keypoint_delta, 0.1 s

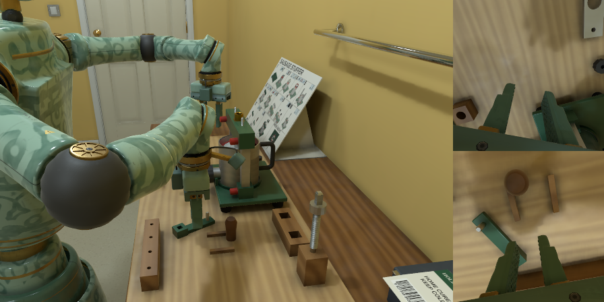R -66 415 618, 0 100 0, 16 0 -99, 25. L -48 345 1026, 0 100 0, 93 0 -36, 34. Base. Camera 485, 0 39 92, 100 1 0

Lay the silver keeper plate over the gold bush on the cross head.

R500502500499500501499500501 L500501499499500500499500500 B500500500
